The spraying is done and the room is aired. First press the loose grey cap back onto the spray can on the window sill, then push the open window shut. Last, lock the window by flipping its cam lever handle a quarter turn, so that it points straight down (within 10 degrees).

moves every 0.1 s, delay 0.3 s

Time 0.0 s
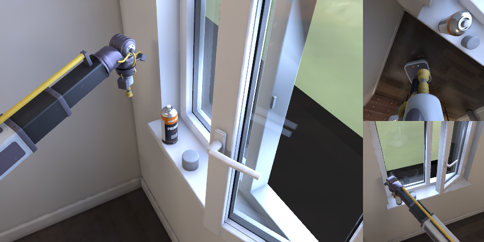C543 R456690489500600500596500471040e440647470

hold
R504503498500502500500
R511507494500504500500
R521514490500509500500
R530521485500513500500
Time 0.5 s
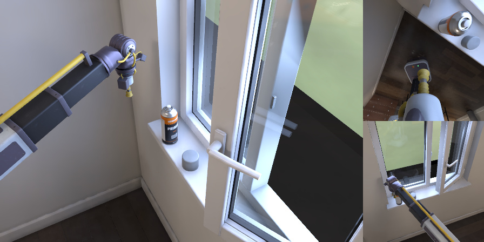C543 R456690489500600500596500470040e440647470

R538526481500516500500
R543528479500517500500
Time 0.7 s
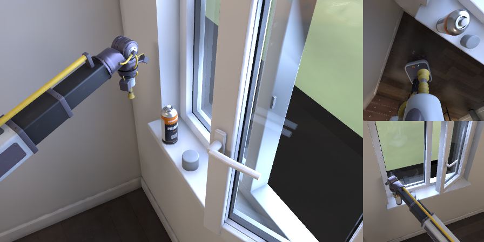C543 R458692487500600500594500467040e442648469

R545529478500518500500
R545531478500519500500
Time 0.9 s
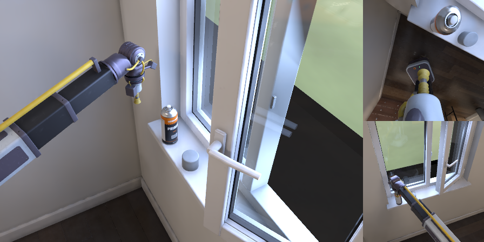C543 R465697484500600500591500458040e446651467

R545532478500519499500
R544532478500518499500
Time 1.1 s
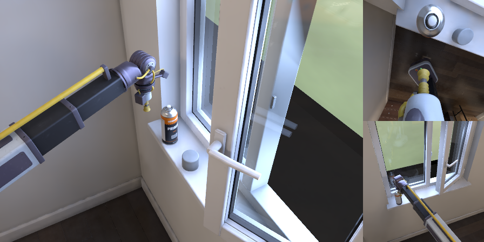C543 R473702480500600500585500448040e454656464

R544532478500518500500
R544532478500518500500
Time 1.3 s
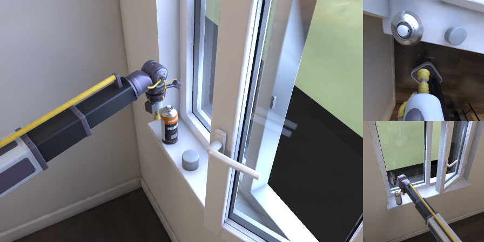C543 R482708476500600500578500437040e462661460

R541532480500517500500
R536531482500515500500
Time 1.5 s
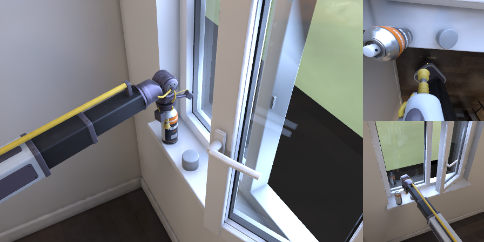C543 R491715471500600500569500428040e469667456

R527527487500512500500
R518522492500508500500
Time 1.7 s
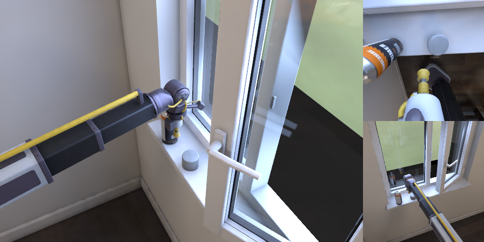C543 R499721467500600500560500420040e477672453

R508515496
R503509498
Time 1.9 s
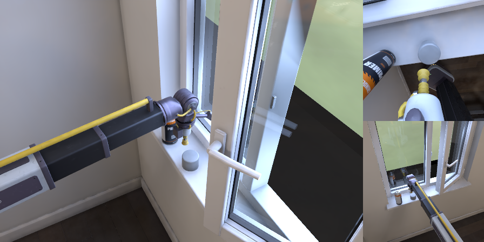C543 R506727464500600500552501414040e484678450

hold
R500501500
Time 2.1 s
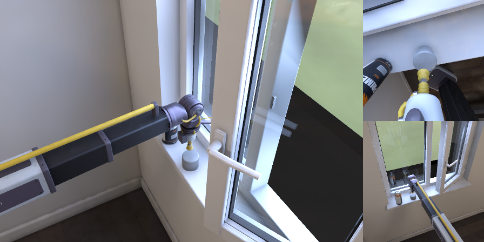C543 R509731462499600500548501412040e488682448

hold
hold
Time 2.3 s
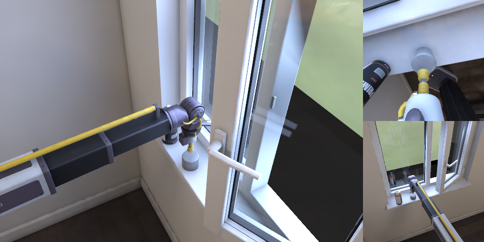C543 R510733462500600500547501412040e489684448

R500509500500500500460
R500518500
R501523500
R500519500
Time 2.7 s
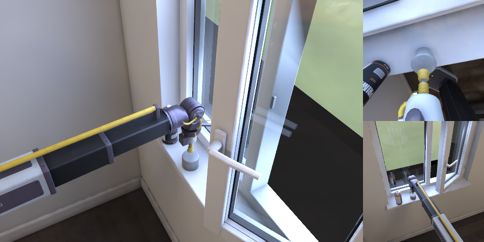C543 R510733462500600500548501412040e489684448

R500511500
R500503500
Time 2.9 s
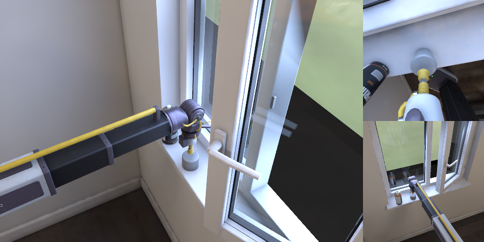C543 R510736462500600500548501412040e489687448

R500495500
R500486501
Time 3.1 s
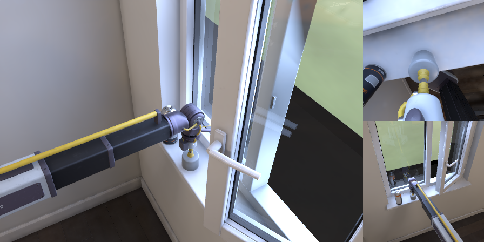C543 R510740462500600500548501412000e489690448

R498470503
R496459506
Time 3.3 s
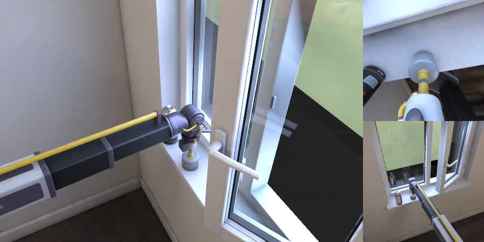C543 R510740462500600500548501412000e489691448

R494450510
R492448513
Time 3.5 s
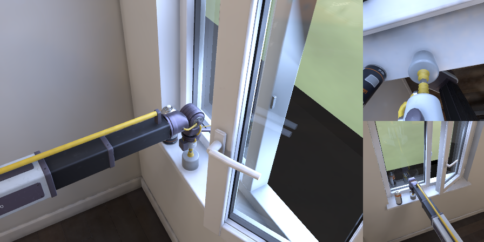C543 R510738462500600500548501412000e489689448

R489448517
R487450521
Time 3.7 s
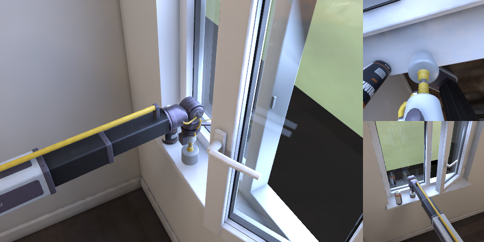C543 R509730463500600500548501412000e488682449

R485451526
R483454530
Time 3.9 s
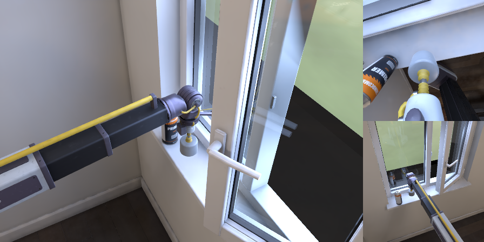C543 R508720466500600500548500412000e487673451

R480460533
R478467537
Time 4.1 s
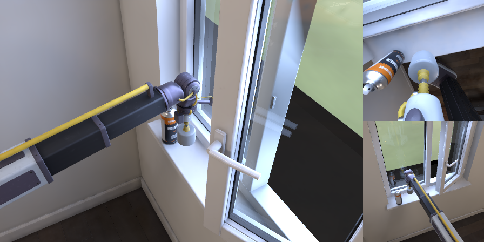C543 R505710469500600500548500412000e485664455

R477478538
R479489536
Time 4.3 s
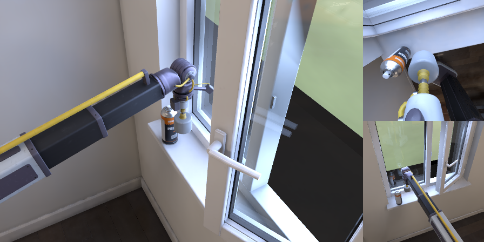C543 R502701475500600500548500412000e482656460

R483498528500500500500
R488503519
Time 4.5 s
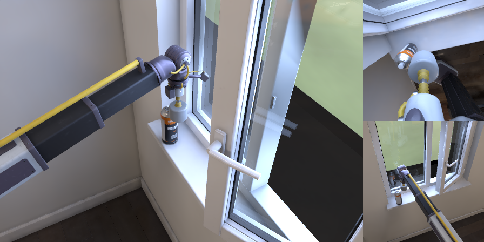C543 R497694482500600500548500412000e479650466

R494505510
R497503506
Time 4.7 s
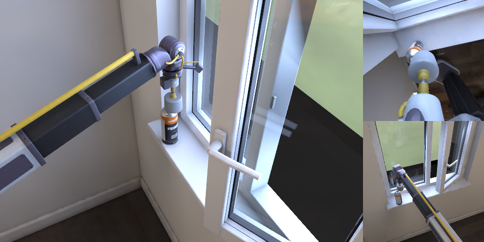C543 R493691490500600500548500412000e475648473

hold
hold
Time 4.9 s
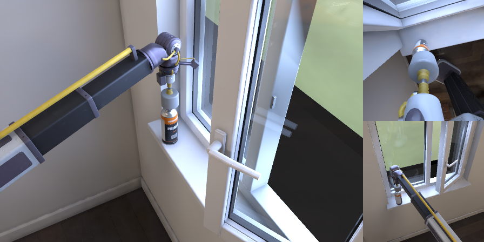C543 R491692494500600500548500412000e473648477

hold
R500508500
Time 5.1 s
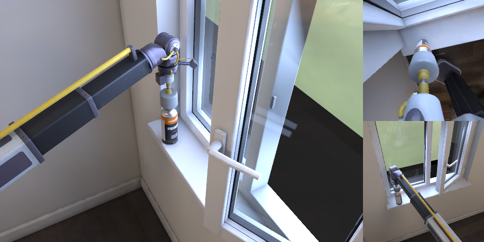C543 R490692495500600500548500412000e472649478

R500516500
R500523500
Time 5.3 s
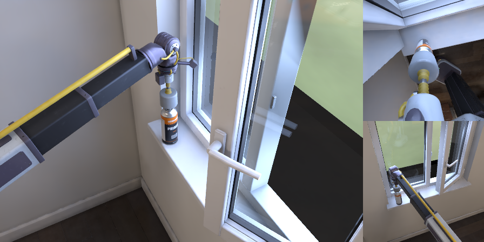C543 R490692495500600500548500412000e472649478

R500524500
R500521500
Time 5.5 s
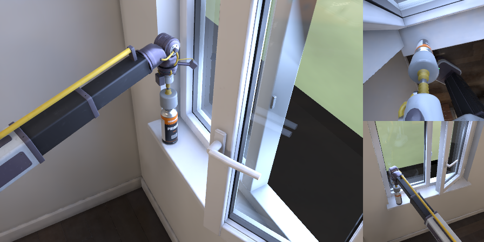C543 R490694495500600500548500412000e472649478

R500516500
R500513500
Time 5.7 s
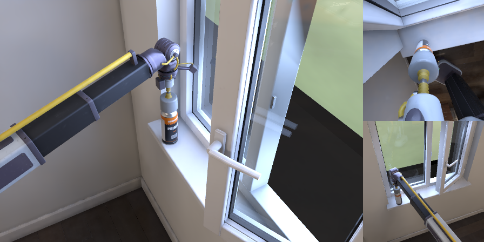C543 R490699495500600500548500412000e472653478

R500513500500500500530
R501517501
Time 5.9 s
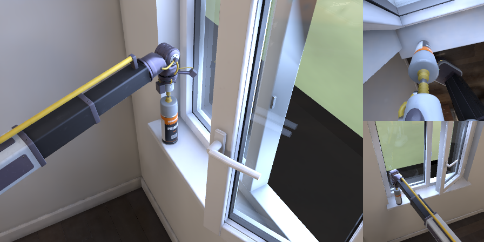C543 R490703495500600500548500412000e472657478

R501518501
R501514501
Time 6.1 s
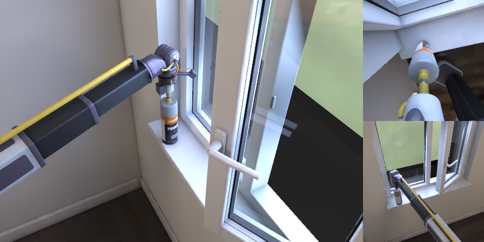C543 R490703495500600501548500412000e472658478

hold
hold
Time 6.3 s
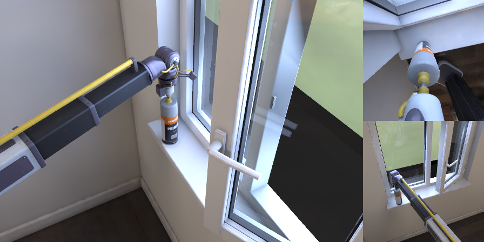C543 R490705495500600500548500412040e472660478

R501503501
R501493500
R501479496501500499500
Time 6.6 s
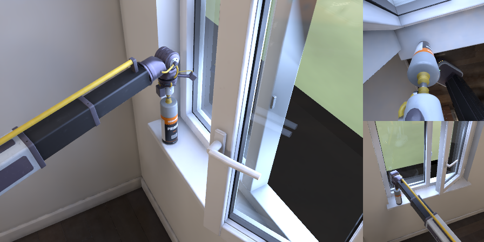C543 R490705495500600501548500412040e472660478

R500466489502499497500
R500460477505498494500
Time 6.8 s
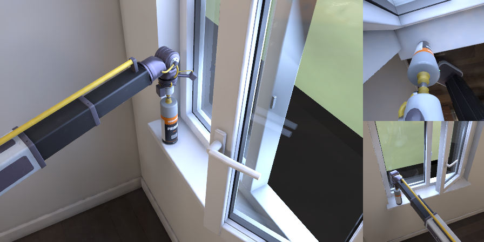C543 R490705495500600500548500412040e472660478

R501460465508498491500
R503462455510497488500
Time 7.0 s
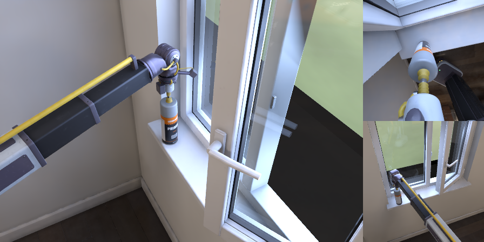C543 R490700494501600501548501412040e472657477

R505464452511496487500
R506466450512496486500
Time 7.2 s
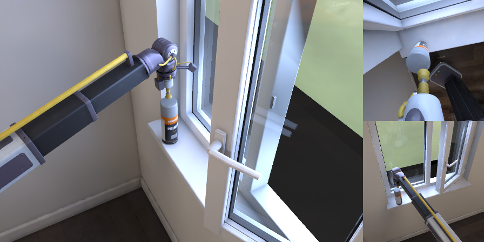C543 R490692490505600505549502413040e470650473

R507468450512496486500
R507469448512496486500
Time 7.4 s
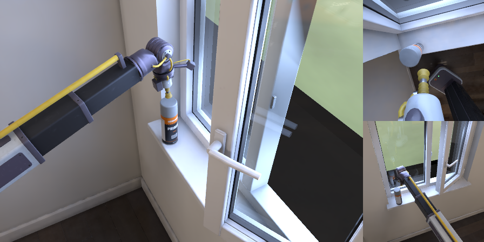C543 R491685480514598512551504414040e467644462

R507469449512496486500
R507470449512496486500
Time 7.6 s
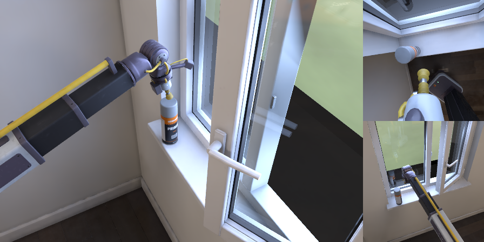C543 R492678471522595521554506416040e463640449

R507469449512496485500
R506469449512497486500
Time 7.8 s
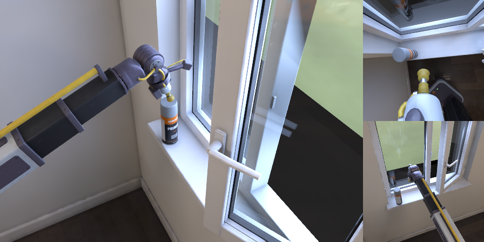C543 R493672460530591529557507418040e460637436

R505469449512497486500
R505470450512496486500
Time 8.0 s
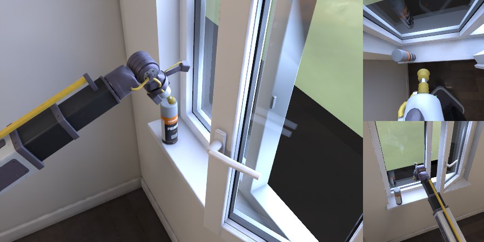C543 R495666450538585537560508420040e457634423

R505470449512496486500
R505469448512496486500
